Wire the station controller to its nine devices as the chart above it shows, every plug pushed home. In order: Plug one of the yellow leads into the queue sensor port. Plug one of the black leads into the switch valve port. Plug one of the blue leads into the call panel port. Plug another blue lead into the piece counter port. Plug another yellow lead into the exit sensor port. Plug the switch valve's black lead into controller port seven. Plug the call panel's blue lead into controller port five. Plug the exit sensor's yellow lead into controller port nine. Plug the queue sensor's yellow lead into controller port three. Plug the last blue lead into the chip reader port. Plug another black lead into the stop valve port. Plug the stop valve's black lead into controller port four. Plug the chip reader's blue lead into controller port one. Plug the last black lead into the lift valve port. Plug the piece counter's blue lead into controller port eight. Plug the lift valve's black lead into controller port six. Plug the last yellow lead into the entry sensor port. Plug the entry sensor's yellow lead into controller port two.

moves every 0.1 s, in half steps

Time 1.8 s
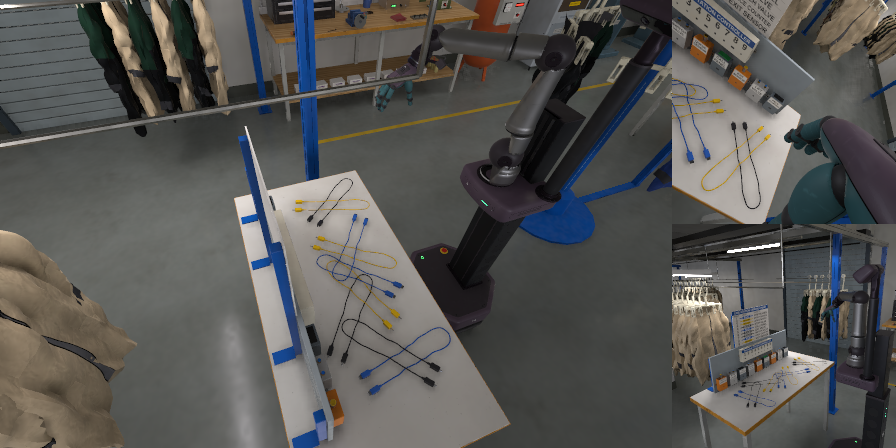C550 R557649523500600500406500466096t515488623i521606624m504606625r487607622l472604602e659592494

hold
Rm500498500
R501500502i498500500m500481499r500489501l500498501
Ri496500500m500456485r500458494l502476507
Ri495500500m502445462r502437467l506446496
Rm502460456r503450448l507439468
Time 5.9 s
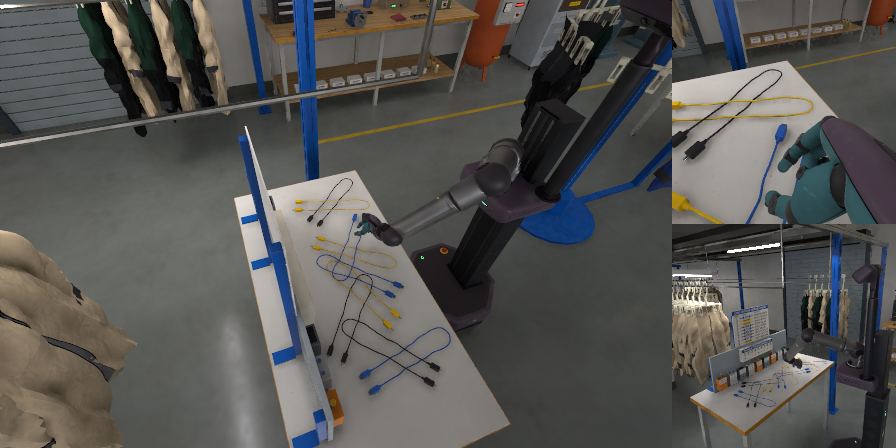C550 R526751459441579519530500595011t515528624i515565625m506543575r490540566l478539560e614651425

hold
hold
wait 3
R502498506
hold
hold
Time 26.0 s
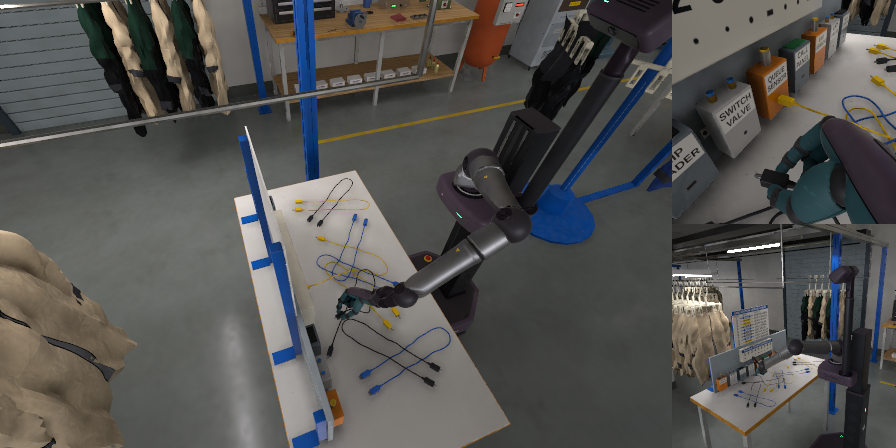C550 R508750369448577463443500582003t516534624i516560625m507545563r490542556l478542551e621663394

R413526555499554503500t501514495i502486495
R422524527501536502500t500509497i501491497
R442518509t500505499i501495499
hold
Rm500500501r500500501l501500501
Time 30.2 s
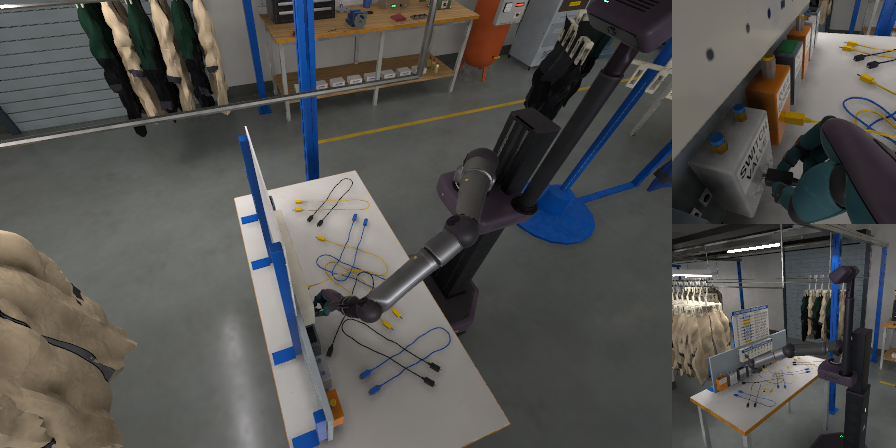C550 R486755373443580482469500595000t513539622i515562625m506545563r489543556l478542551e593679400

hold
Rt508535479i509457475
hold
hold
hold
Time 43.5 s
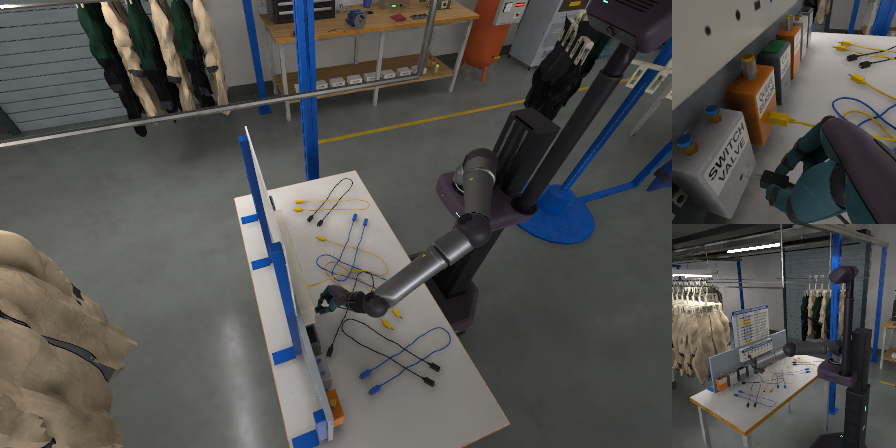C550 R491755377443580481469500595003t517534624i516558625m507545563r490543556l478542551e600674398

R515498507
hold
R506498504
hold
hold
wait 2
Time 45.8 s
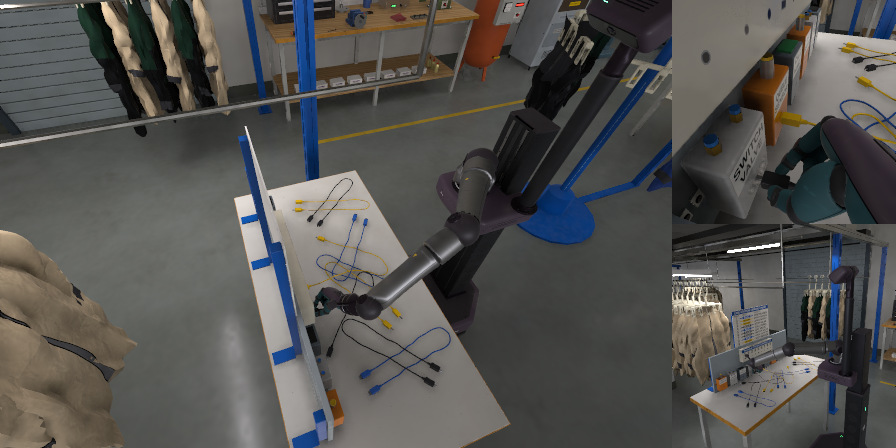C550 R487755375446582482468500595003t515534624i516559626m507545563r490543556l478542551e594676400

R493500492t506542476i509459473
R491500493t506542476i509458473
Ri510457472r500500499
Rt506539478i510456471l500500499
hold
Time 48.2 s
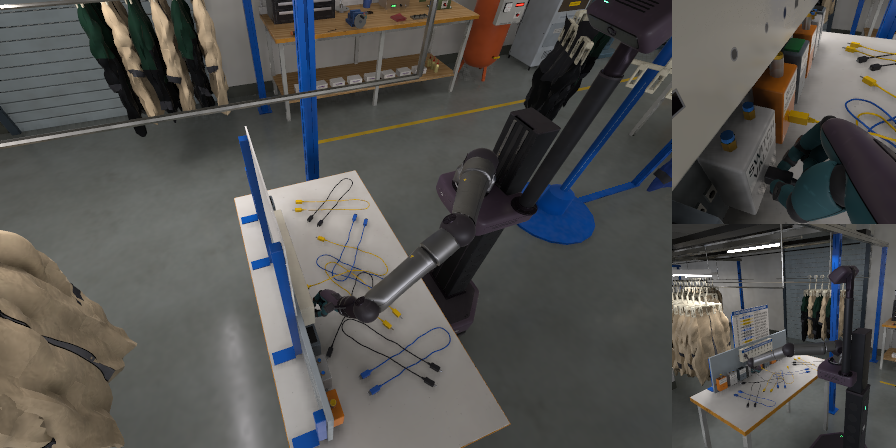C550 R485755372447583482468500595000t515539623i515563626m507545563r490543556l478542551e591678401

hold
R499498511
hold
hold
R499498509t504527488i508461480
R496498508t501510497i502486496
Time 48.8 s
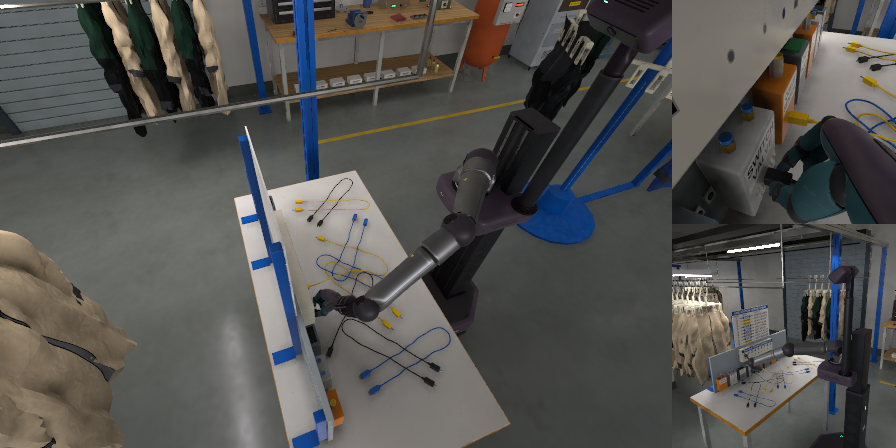C550 R485755373447583482467500595001t515537624i515561625m507545563r490543556l478542551e592678401

Rt500499500i500502500
R498494507500500500500t501500499i499506500
R511474513500492500500t501498499i499507500
R524450521501480502500t502494500i500505500m500498503r500498504l500498504
R535432528499458503500t501494500i500501500m500497505r500499504l500499503
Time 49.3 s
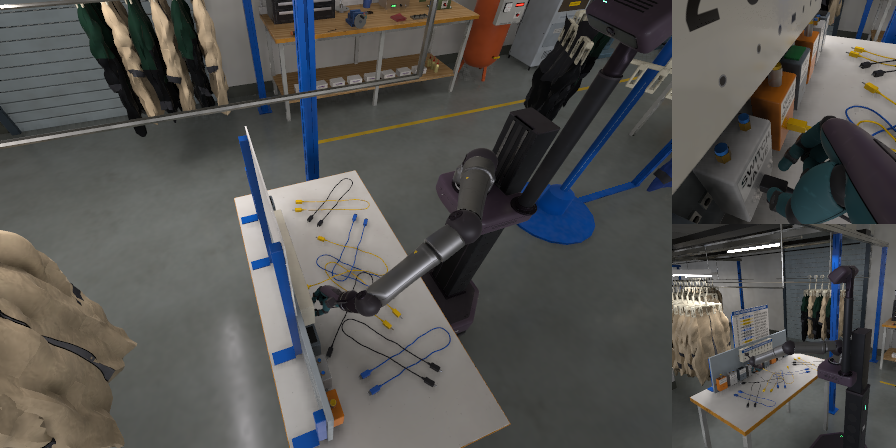C550 R486751375448582479462500592010t515530624i515568626m507544565r490542558l478541553e594673400

R541430534499438503500i500499500m500499507r500498507l501498505
R546440541499422503500t500498501i500498500m500501507
R553452543499410503500r500500504l500500502
R562466546498402501500t500501500m499501503r500500502l500500502
R573476547498398501500m499500502r500500502l501499502
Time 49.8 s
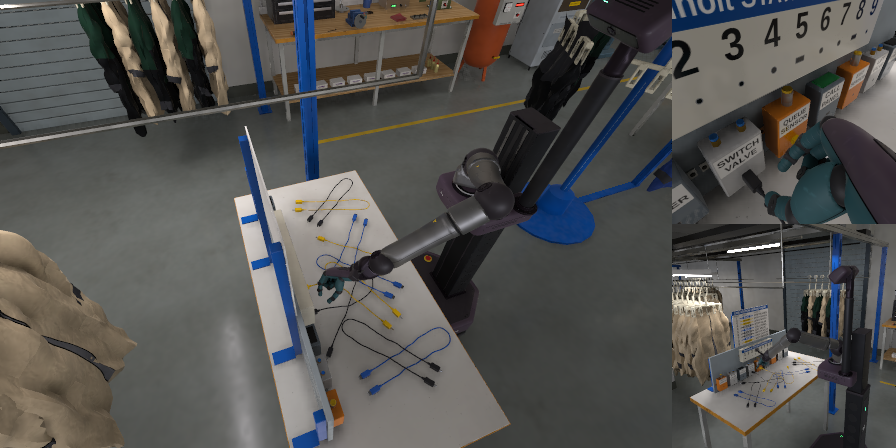C550 R496741381466582454419500558012t515527624i515566626m506544573r490541564l478539557e606648402

R582486548496398501500l501499503e467410558
R588492548496398501500m500500501r500500501e453430559
R598500551496396499500r500500501e441452556
R604506557496396499500e432470553
R611512563495396498500e426488549
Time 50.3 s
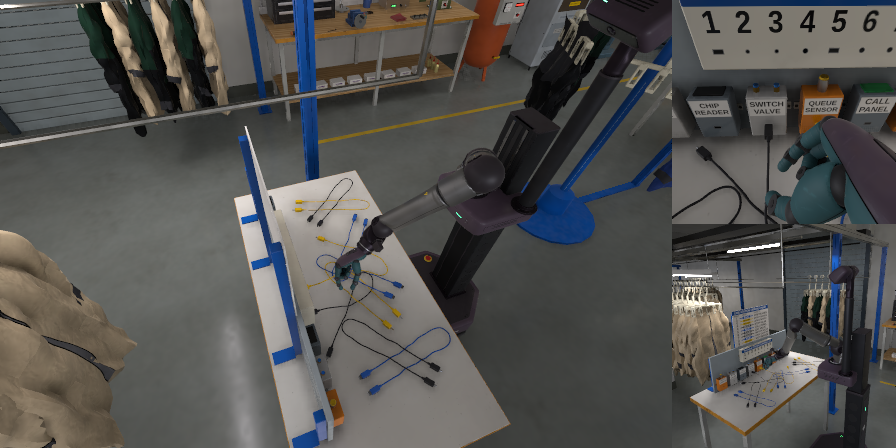C550 R513740389499581442400499500012t515528624i515566626m506543574r490540566l479539560e598634412

R615516570495396498500e423506541
R618522578496396495500e421522536
R618530584496398495500e423536529
R613536584496402495500e426548524
R604538580496410495500e436554516
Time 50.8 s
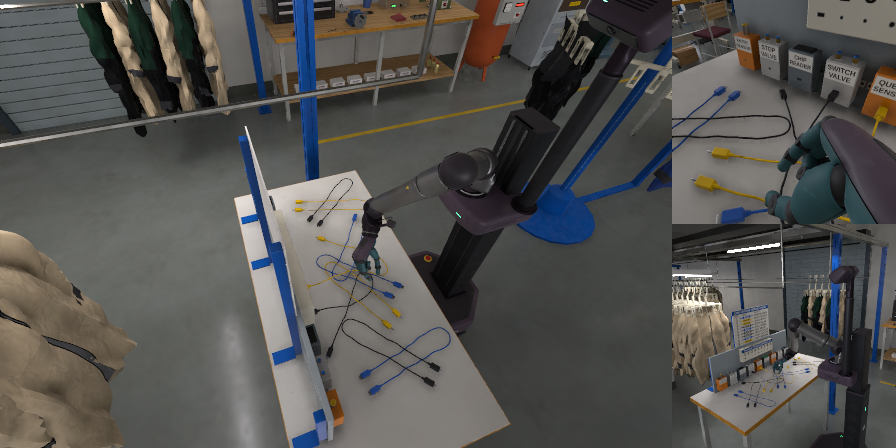C550 R539746405541580456427499431012t515528624i515566626m506543574r490540566l479539560e584638419

R588540565499426496500e451554506
R569540546499446496500
R546532529499466498500
R524520515499482498500
hold
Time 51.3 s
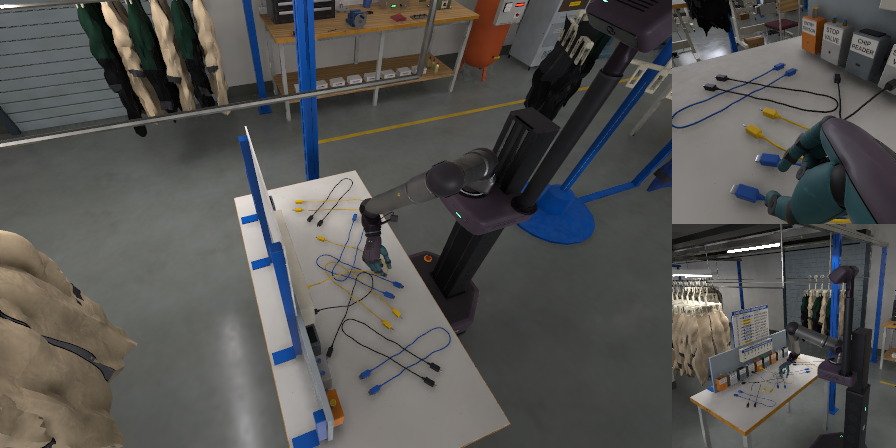C550 R551752412554579470451500413012t515528624i515566626m506543574r490540566l479539560e578645419

hold
hold
hold
R510512499t500497500i500503500
R521522493
R531534487
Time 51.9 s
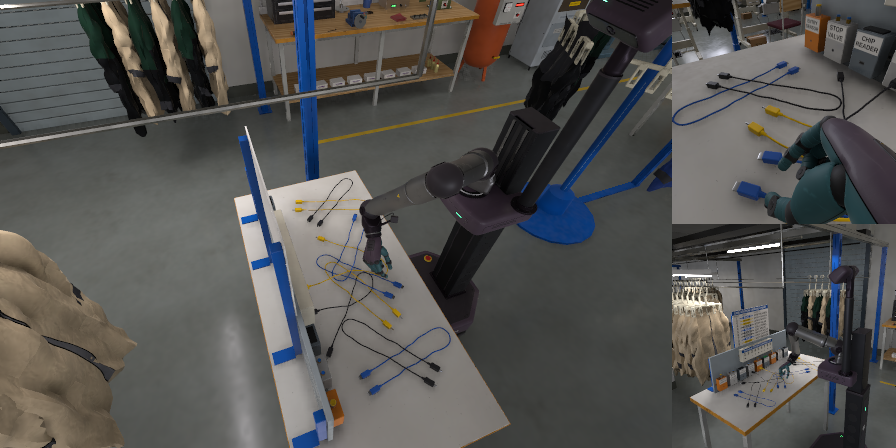C550 R552753412554579470452500412015t515526624i515568626m506544574r490540566l479539560e578647419

R536538483
R537542485
R535542486
R528542490
R523538492e500528487
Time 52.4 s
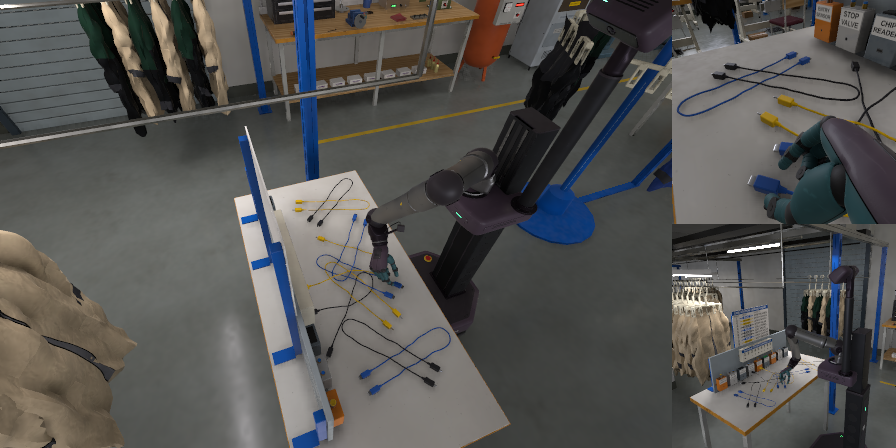C550 R559761409554579470452500412016t515525624i515569626m506544574r490540566l479539560e578651416

R515530495e501526489
R509522497
hold
R503506501
hold
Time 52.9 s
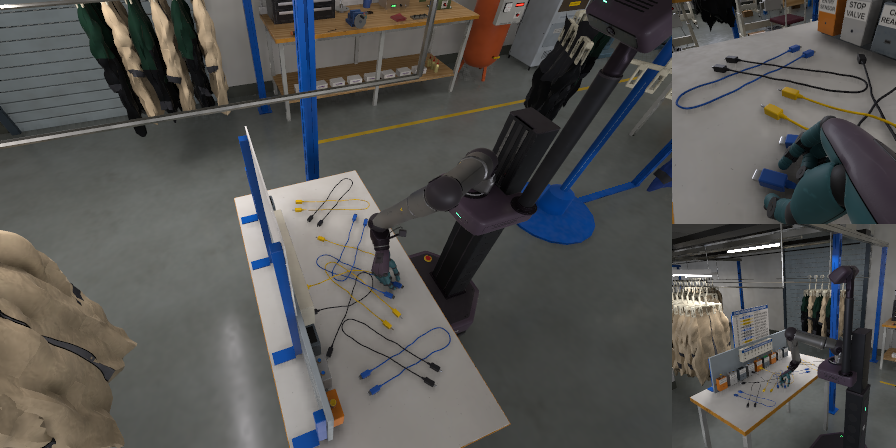C550 R560766408554579470452500412016t515525624i515569626m506544574r490540566l479539560e578655415

hold
Rt500505500i500494500
hold
hold
Rt499504500i500493499
hold
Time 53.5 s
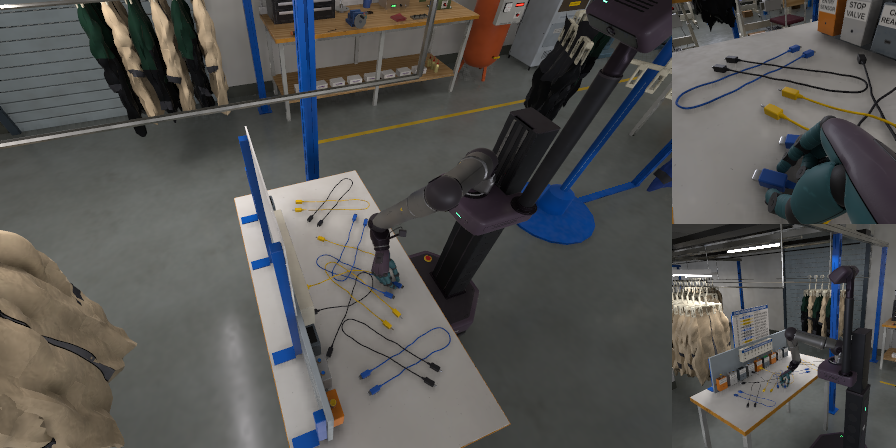C550 R560766408554579470452500412009t516530624i516564626m506544574r490540566l479539560e578655415

Rt499503500i500494500
Rt499504500i500498500
R503500501t500504499i501496499r500500499
R503500501t500510497i502491496m500500497r500500497l500501498
Rt500515494i502486494l501500497
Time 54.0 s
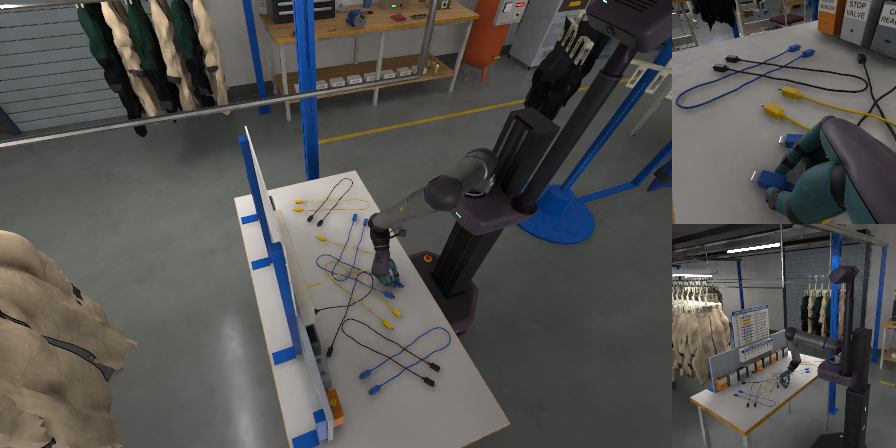C550 R560766408554579470452500412004t516532624i516559625m506544573r490540565l479539559e578655415

Rt500515495i502487495m500500497r500500497l501500497
Rt500511497i501491497m500500497r500500497l501501497
Rt500506499i501495499m500500497r500500497l501500497
Rm500500497r500500497l500500498
Ri501494498m500500497r500501497l500500498
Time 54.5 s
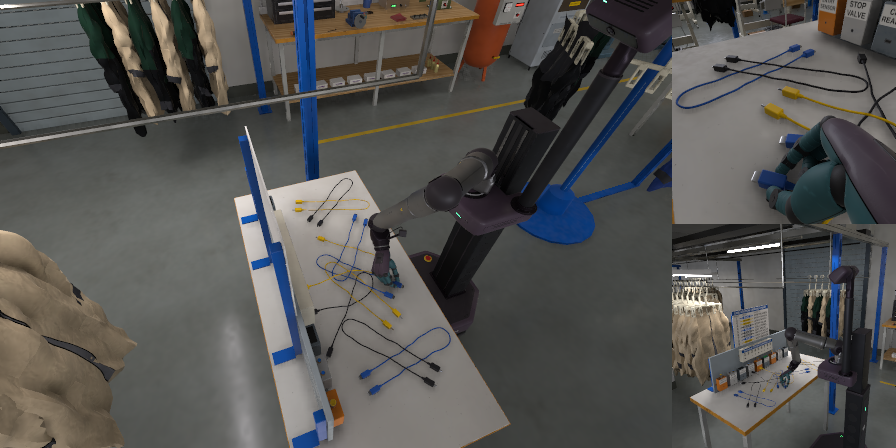C550 R560766408554579470452500412004t516532624i516559625m506544568r490540560l479539554e578655415

Ri501493498m500500497
R501494502500502500500
R496470506500512500500m500501498r500501499l500501499
R485442512500526500500
R464424523498550501500
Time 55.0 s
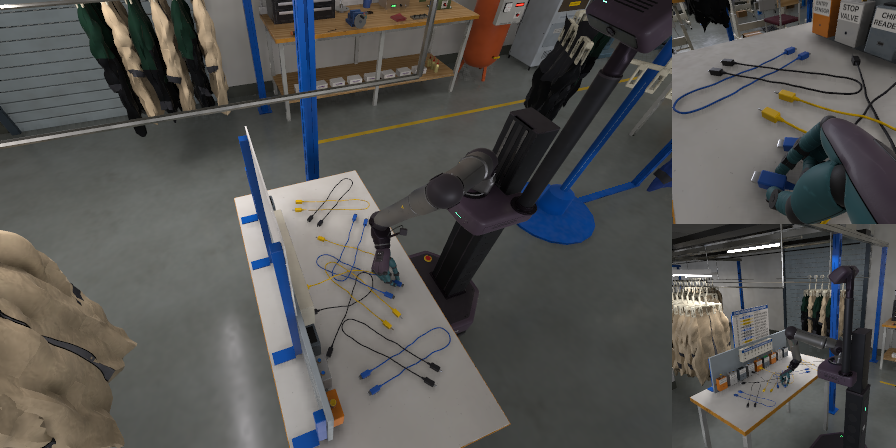C550 R560763408552579468447500415005t516532624i516559625m506545565r490542558l479540552e579651416

R443422532498572501500e518420528
R425432541498590501500e518428528
R413446543498598501500e520438523
R406462545498602501500t501508498i501492498r499501499l500501499e520450516
R399474545498604501500t501510497i501491497m500500499e525460506
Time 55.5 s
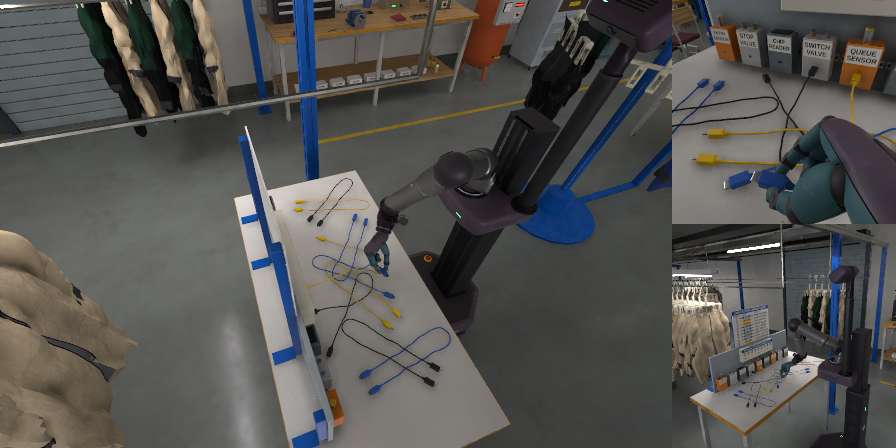C550 R544750414526579444410499457005t516532624i516559625m506545565r490542558l478541552e582638421

R394484543498606501500t501512496i502489496m500500498r500501499e530472496
R391490540500606500500t501513496i502488496r500501499e537482485
R386496537500606500500t501514496i502486495e543496470
R383502534500606500500t501515495e546514456
R377508530501606502500e551538440
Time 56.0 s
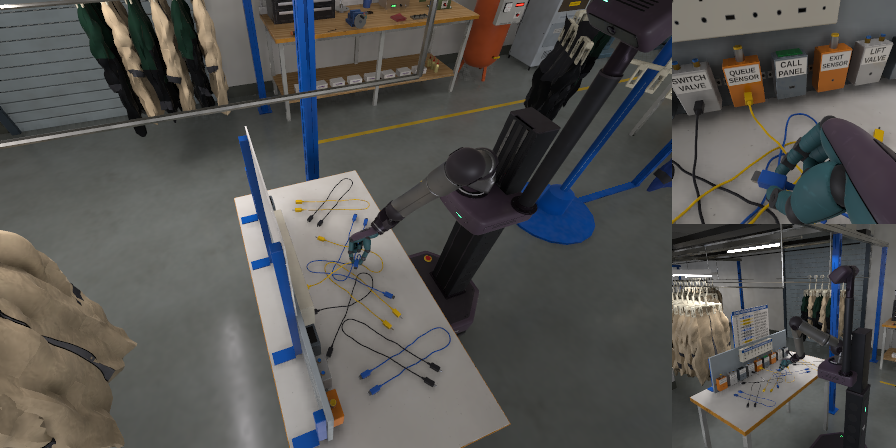C550 R523748420487578439402499519004t516533624i516558625m506545563r490543556l478542551e589634418

R373514525499606503500e559572420
R371518517499604503500e569618400
R368522510498600501500
R375522493498590501500
R383522479498576501500e547730429
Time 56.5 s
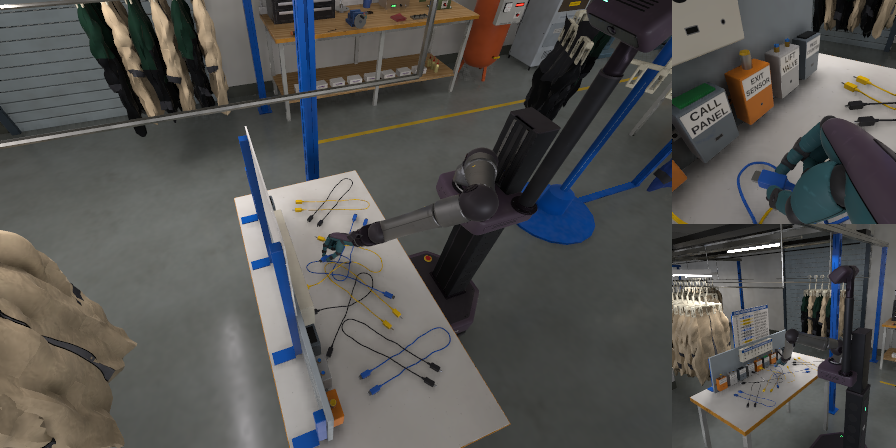C550 R492752428448578466443498582004t516533624i516559625m506545563r490543556l478542551e599656401

R402522468498554501500
R422520470501534502500
R451516481501518502500
hold
hold
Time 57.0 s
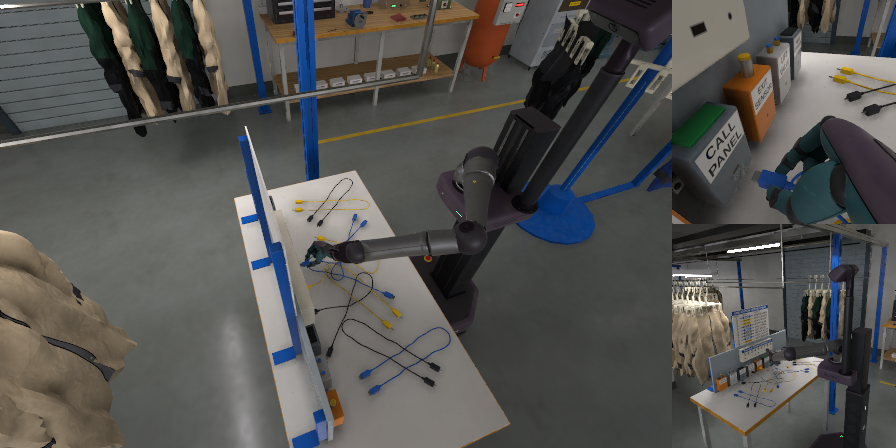C550 R477755423440578479465498594004t516533624i516559625m506545563r490543556l478542551e600682397

Rt501509497i502490496r500500499
R499498503500500500500t501505499i501494498
Rr500499500
Rm500500501
Rt500507498r500500501
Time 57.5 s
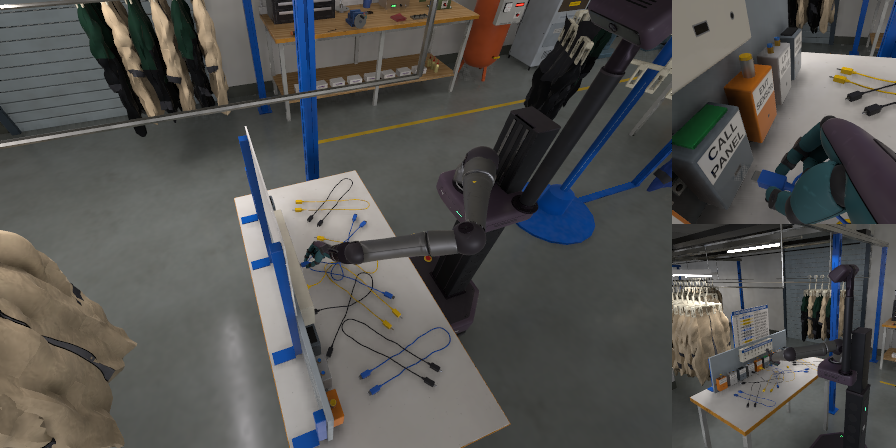C550 R477755423440578480466498594005t516532624i516559625m506545563r490543556l478542551e600683398

hold
hold
R496498501
R489498499501498497500
R483498500
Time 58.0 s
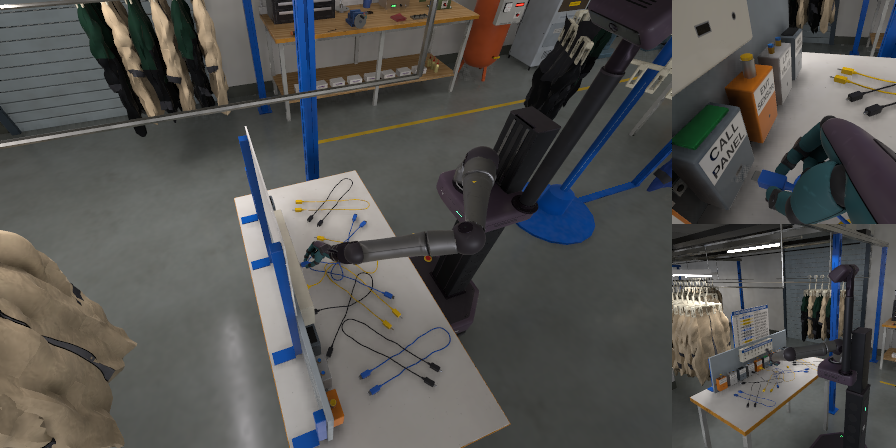C550 R476755423441578480466498594005t516532624i516559625m506545564r490543557l478542551e599683398

R480498498501496497500
R482498498
R485498499
R486498496
R488500496
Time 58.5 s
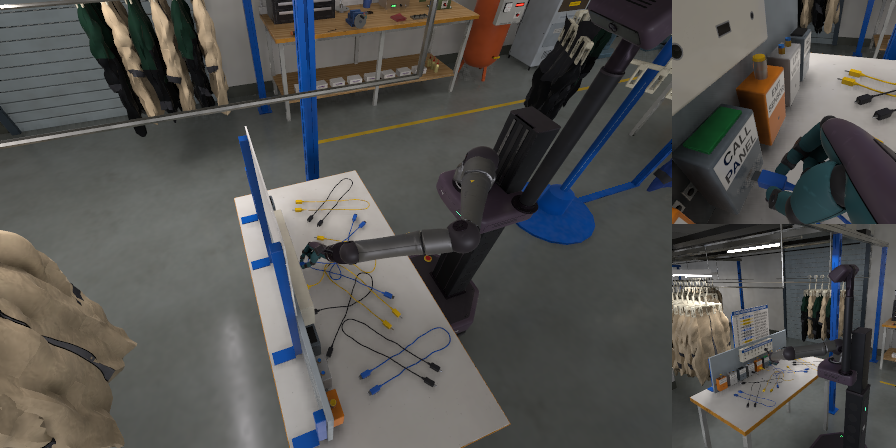C550 R472755422442579479464498593005t516532624i516559625m506545564r490543557l478542551e596683399

R489498498
R489498499
hold
Rt501507498i501493498l500500501
Rt502509498i501491498
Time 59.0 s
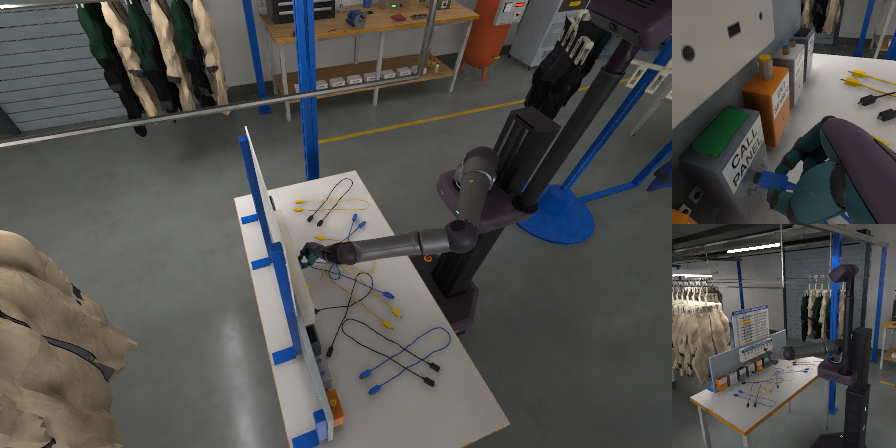C550 R471755422442579479464498593005t515532624i516559625m506545564r490543557l478542552e594684400

Rt503511497i502490497r500500499l501500500
Rt503512497i502488496m500500499
Rt503513496i502486495l500500499
R499500498t503519493i503481492
R495500493t505532486i506469484m500500501r500500501l500500501
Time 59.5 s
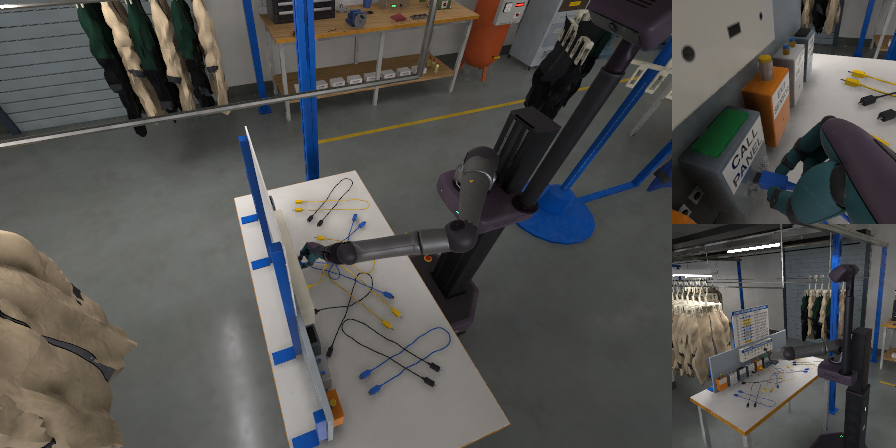C550 R471755422442579479464498593004t515533624i516558625m506545563r490543556l478542551e594684400

R492500490t507541478i509461475l501500500
R492500490i509461474r499500500
Rt508541477i510459473m500500499
hold
Rt508539478r500501499
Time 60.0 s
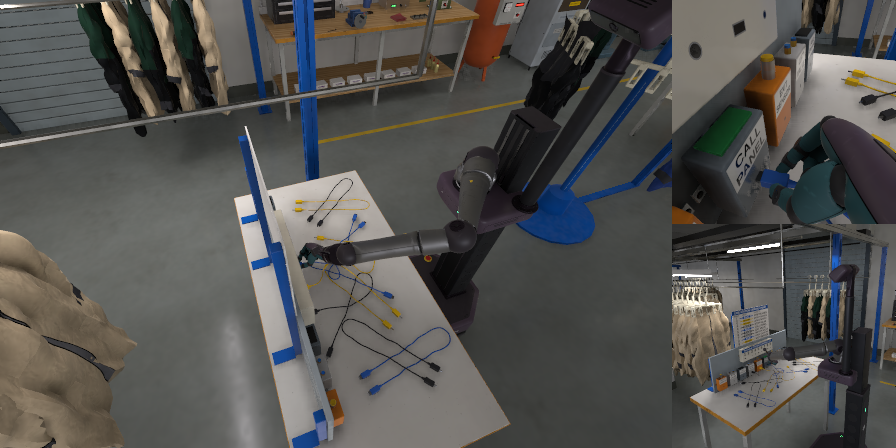C550 R470755421442579480465498593001t514536623i516560625m507545563r489543557l478542551e594685400

hold
hold
R494498489
R490498484
R487498481t508537479i510456472
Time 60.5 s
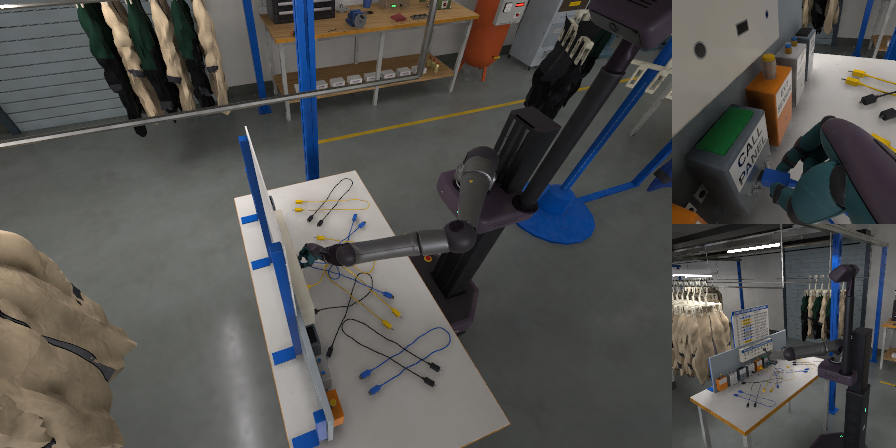C550 R470755421442579480465498594001t514537623i515561625m507545563r490543556l478542551e594685400

R485498480
Rt509535480
hold
R492500490t509533482i511453470
R494500489498498501500
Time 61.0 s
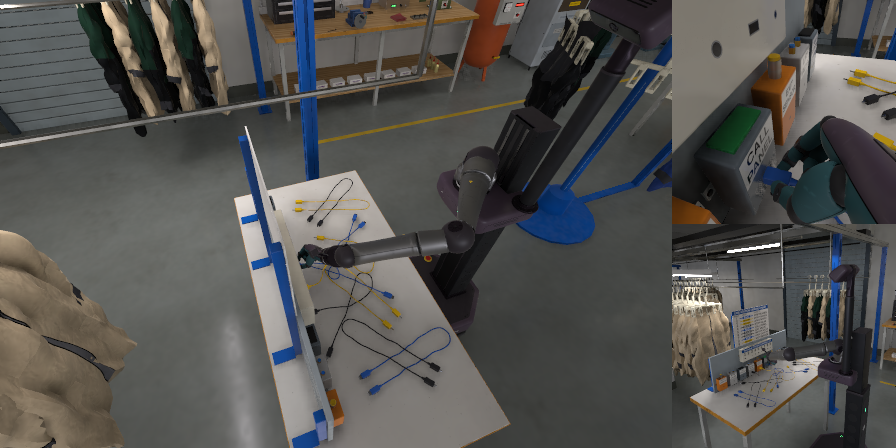C550 R469755420442579480465498594000t515539622i515563626m507545563r490543556l478542551e593686401

hold
hold
R495498498
R499498504
R501498510
